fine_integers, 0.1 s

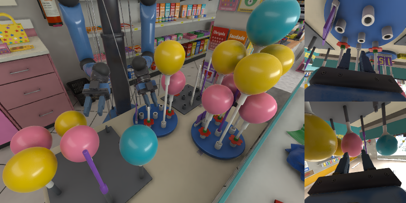R 613 -203 968, 92 -28 -28, 29 96 0, 38. L 545 61 865, 66 7 -75, -11 99 0, 30. Base. Camera 1042 -146 1314, -73 30 -62, 37 93 1
61338,-20331,96793,2726,18445,-2037,3781,54454,6094,86547,-1394,24128,501,2961,0,0,0

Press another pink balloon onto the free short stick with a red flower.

63038,-20347,93975,4108,18379,-3068,3781,53099,11202,86885,-2821,23634,1104,2962,17,8,0
